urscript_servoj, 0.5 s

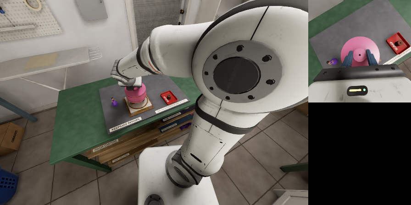R joints -40 2 123 -39 39 -106, 469 226 180, 54 -7 -84, -12 -99 1, 41. Torso joints 428. Camera -1 145 603, 62 -5 -78, -7 -100 0
servoj([-0.6950, 0.0331, 2.1428, -0.6886, 0.6728, -1.8465])
rq_move(160)
set_torso([0.428])

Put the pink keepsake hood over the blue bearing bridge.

servoj([-0.6944, 0.0698, 2.1856, -0.7586, 0.6121, -1.7592])
rq_move(174)
